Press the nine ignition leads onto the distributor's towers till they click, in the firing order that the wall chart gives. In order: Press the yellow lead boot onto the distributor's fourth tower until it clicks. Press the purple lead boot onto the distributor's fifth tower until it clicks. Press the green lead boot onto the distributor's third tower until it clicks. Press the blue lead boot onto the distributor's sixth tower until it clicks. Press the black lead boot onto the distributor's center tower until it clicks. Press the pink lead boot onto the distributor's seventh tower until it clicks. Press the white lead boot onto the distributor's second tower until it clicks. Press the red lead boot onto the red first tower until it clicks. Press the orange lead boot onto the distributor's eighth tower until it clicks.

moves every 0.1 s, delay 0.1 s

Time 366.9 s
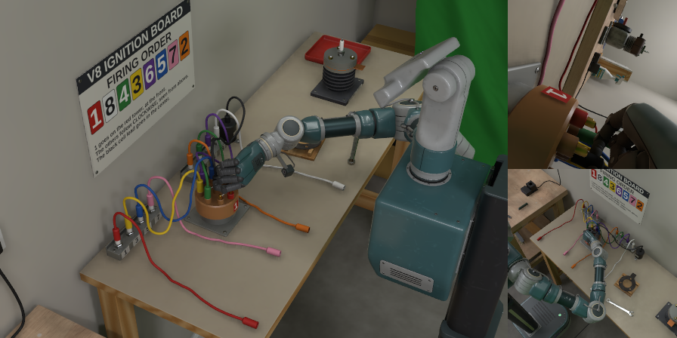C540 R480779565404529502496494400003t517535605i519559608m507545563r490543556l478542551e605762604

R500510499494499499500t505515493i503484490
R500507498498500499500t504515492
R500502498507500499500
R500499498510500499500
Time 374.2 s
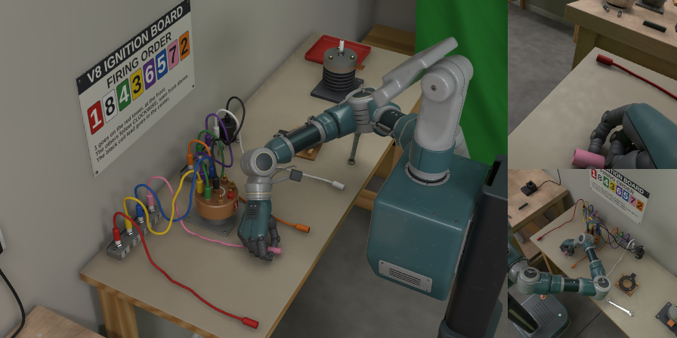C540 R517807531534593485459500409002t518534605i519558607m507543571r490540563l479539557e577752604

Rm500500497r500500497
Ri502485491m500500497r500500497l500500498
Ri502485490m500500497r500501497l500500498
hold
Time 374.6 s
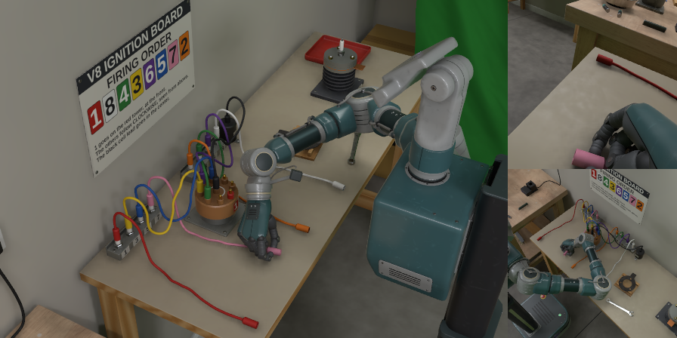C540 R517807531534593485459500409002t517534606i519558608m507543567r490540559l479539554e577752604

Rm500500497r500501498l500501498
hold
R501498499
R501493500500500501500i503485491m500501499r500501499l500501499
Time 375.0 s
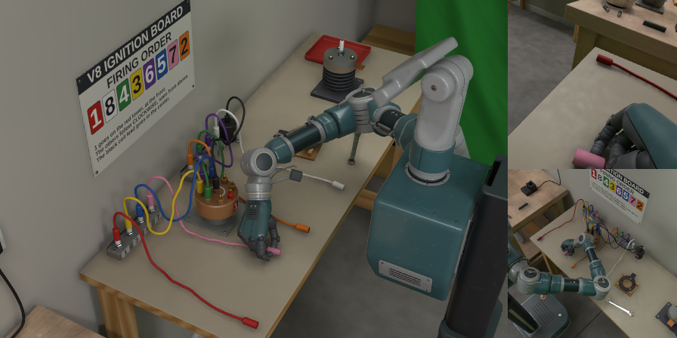C540 R517807531534593485459500409002t517534606i518558608m507543564r490541557l479540552e577752604

R500485501501499503500
R499478505502498508500
R498473509502497514500m500501500r499502499l500501500e514484509
R497471514503495520500
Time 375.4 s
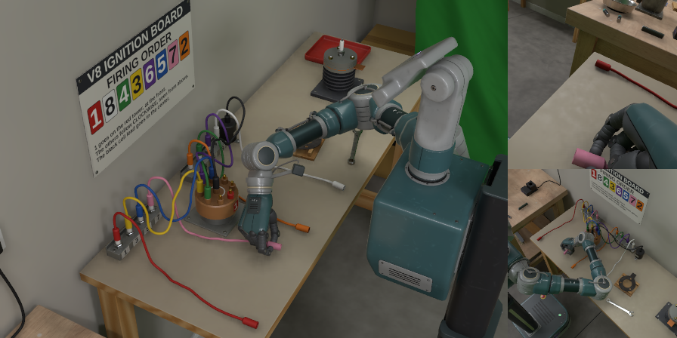C540 R517800533527595487460498408002t517534606i519558608m507544563r490542556l478541551e580748606

R496471518504494524500
R495474521504494526500
R494476522504494526500
R493479523504494526500
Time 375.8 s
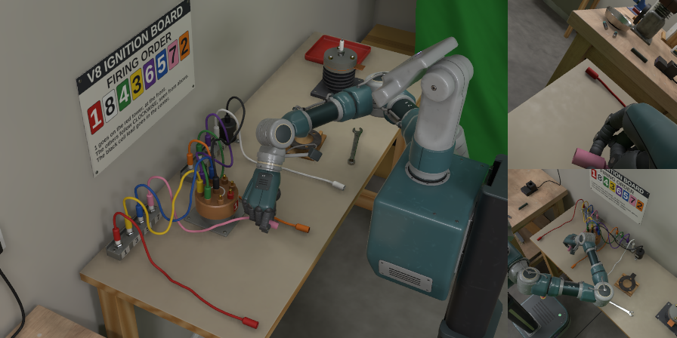C540 R513789541494600493470491405003t517534606i519558608m507545563r489543556l478542551e592743610

R492481523504494526500
R491484524504494526500
R491485524504494526500
R490486524505494526500
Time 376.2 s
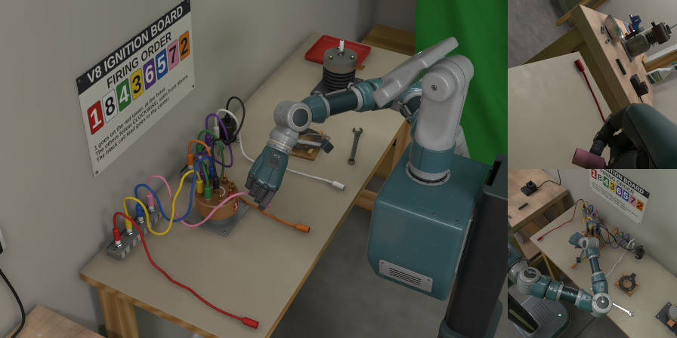C540 R508781552458591496482488402003t517534606i519558608m507545563r489543556l478542551e605741611

R489487524505494526500e526497499
R486489525504494526500e521500498
R484490525504494526500e516505497
R482492524504494526500e510511496
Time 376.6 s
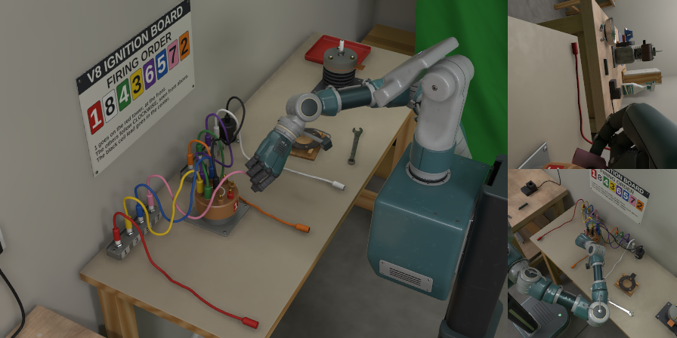C540 R502775563429570496495489401003t517534606i519558608m507545563r489543556l478542551e614742610

R480493523505494526500e505515496
R477496520504495523500e497519496
R474499516503496519500
R475501508502497511500t503515492
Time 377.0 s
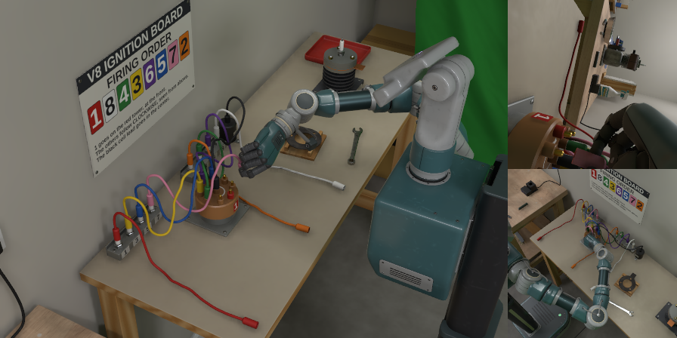C540 R493772572410543493505494400003t517534606i519558608m507545563r489543556l478542551e612749608

R479502503
R487500499501500501500
hold
hold
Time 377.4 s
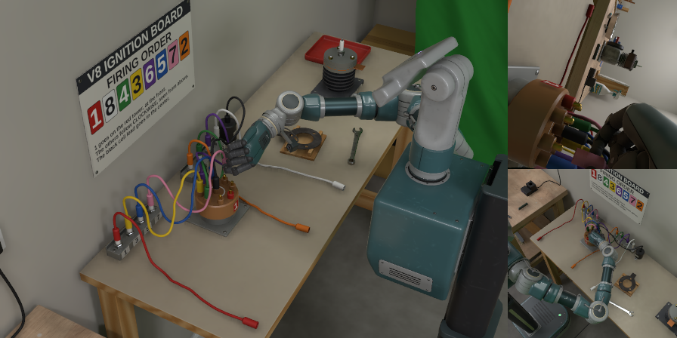C540 R485773574407537492507496400003t518534606i519558608m507545563r489543556l478542551e607752608

R501500499
R500501499500500501500
R499504497496501504500
R499507496493501507500e505524490
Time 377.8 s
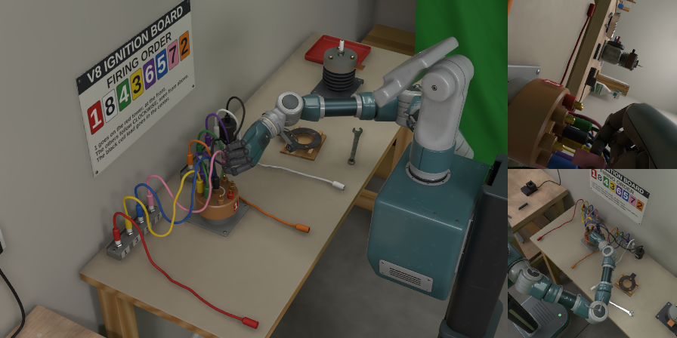C540 R485773574407535492507496400003t518534606i519558608m507545563r489543556l478542551e607754607

R500508497494501505500e504525489
R501507499e502516493
R500505499e500510496
R500505499e500509496
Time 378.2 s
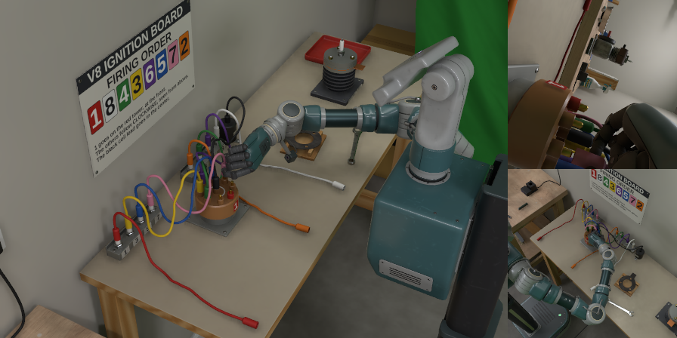C540 R485776574405530491507490401003t518534606i519558608m507545563r489543556l478542551e608761604

R500507498498500500500e500511494
R500508499496500500500e500513493
R501510499494500499500e500515492
R501511499493500499500e500516491
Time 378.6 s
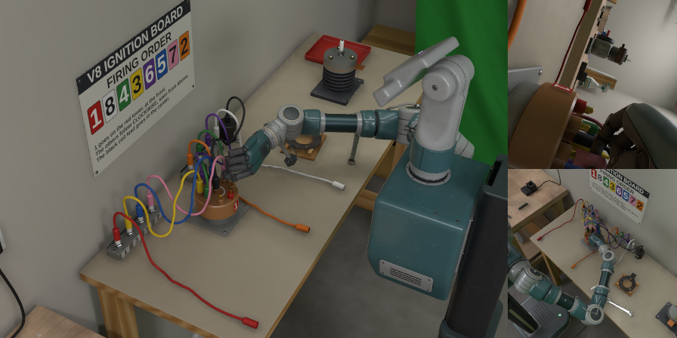C540 R485778574405529490507486401003t517534606i519558608m507545563r489543556l478542551e608766601

R500513499494500499500e500515491
R500514499495500499500e500514491
R500512499495500498500e500514491
R501510499495500498500e500512492
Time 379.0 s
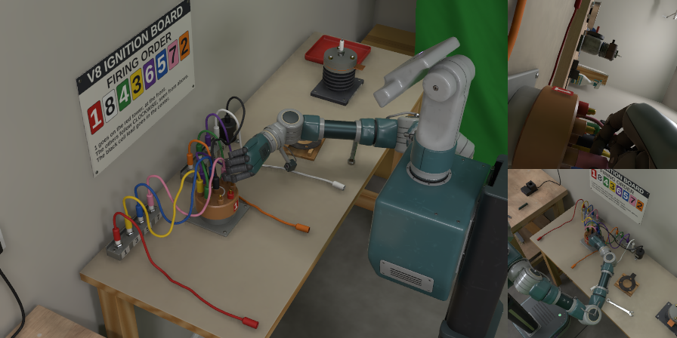C540 R485779573405528487506478403002t514535605i519558608m507545563r489543556l478542551e608771598

R501505499502500500500
R501501498510500501500
R501501498510500501500t505514492i503484490
R501501499
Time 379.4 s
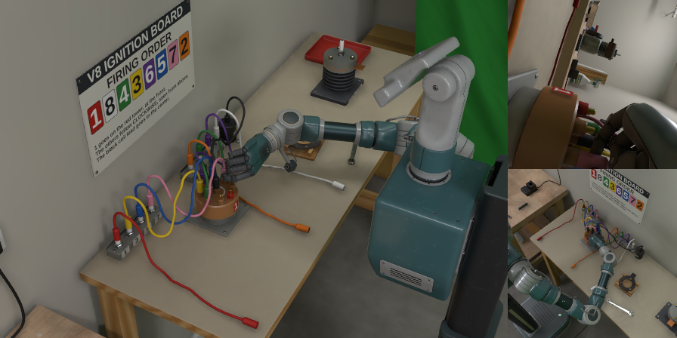C540 R485779573405529489506483402002t515535605i519558608m507545563r489543556l478542551e608770599

hold
hold
R501499499502500500500
R501497499504500500500
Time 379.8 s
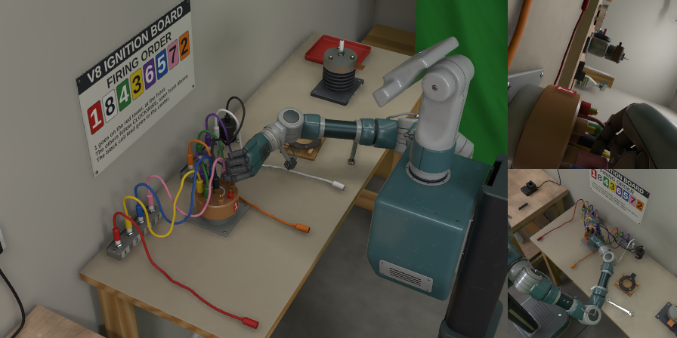C540 R485779573405529489506485401002t515535605i518558608m507545563r489543556l478542551e608769599

R501497499
R501497499
hold
hold
hold
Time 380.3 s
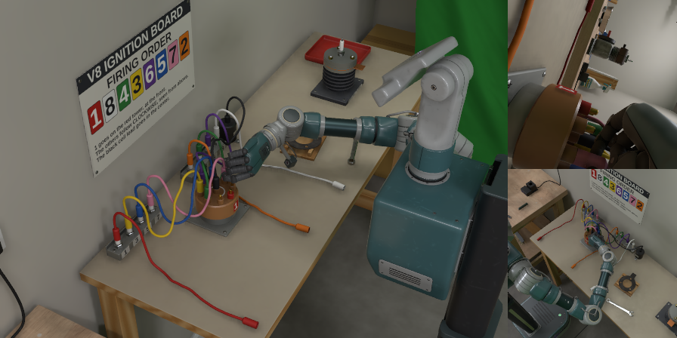C540 R485779573405529490507488401002t517534606i518558608m507545563r489543556l478542551e608769600

R501499499t501508496i502491496
R501500499t499500500i500499500
R502500499t500499500i500501500
R504500499t500498499
R508498499t500498500i500501499
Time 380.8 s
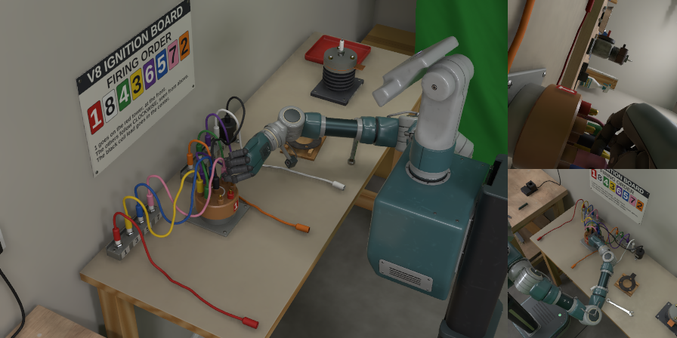C540 R485779574405529490506488401005t516533606i518561609m507545563r489543556l478542551e609769600

R514495500t500497500i500501499
R521492502500500498500t500496500i499506499m500499504r500498504l501499503
R527492504500501494500t501497500i499505500m500499506r500499503l500499503
R532492505498503486500m500500506r500498506l501498506e527464513
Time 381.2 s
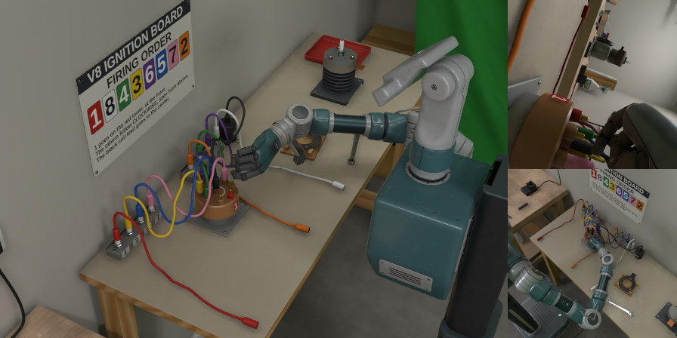C540 R493776575406533491505488401011t516528606i517565608m507544567r490542559l478541553e617764601

R534493506497504479500m500500506r500500504l500499503
R532495508496505475500m500499505r500500504l500500503
R529498508496505474500r500500502l500500502
R528500508496505474500m500500502r500500502
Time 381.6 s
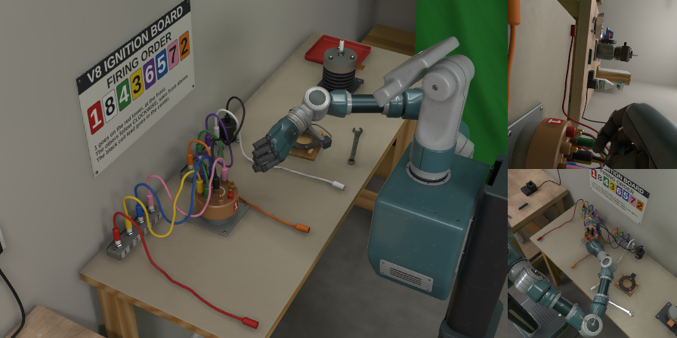C540 R507776579421561494494482402012t517528606i517566608m507543573r490542563l478540558e625747606

R527501507496505474500l501500501
R526502507496505474500r500499501l501500501
R525504507496505474500r500499501
R525505508496506474500
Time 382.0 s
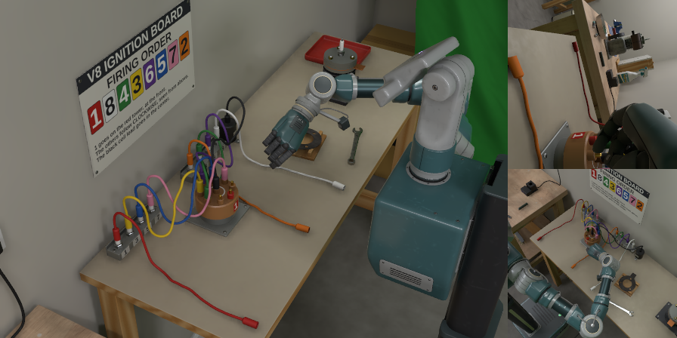C540 R519778582448585494480481404012t517528606i517566608m507544574r490541565l479540559e627740607

R526507508496506474500r500499501l500499501
R526508508496505474500
R526510509496505474500
R526512509496505475500
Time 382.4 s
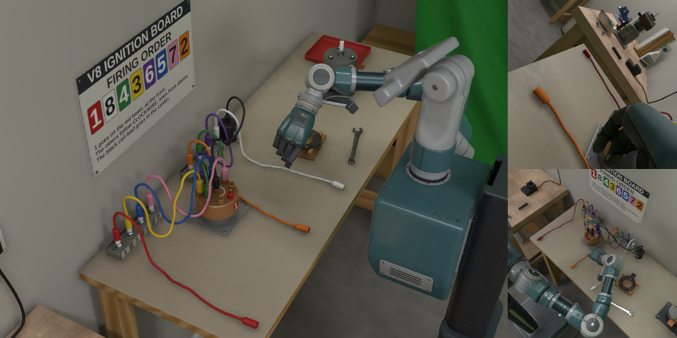C540 R531782586482598491466485407012t517528606i517566608m507544574r490540566l478539560e625739608

R527514509497505475500
R529517510497505475500
R530519510496505475500
R530523510496504477500
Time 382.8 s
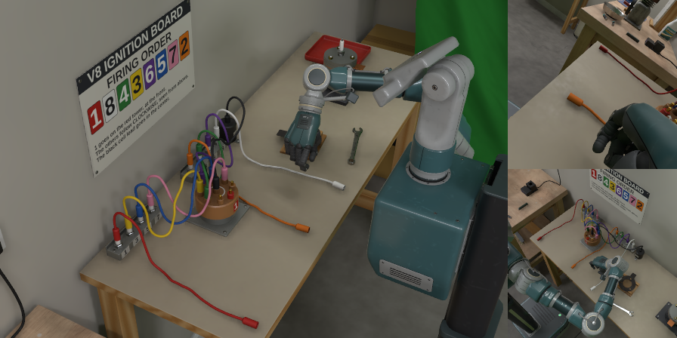C540 R545788590516598486456494410012t517528606i517566608m507544574r490540566l478539560e624741608

R529524509498503481500
R524522507499502489500
R519517505500501496500
R510510502
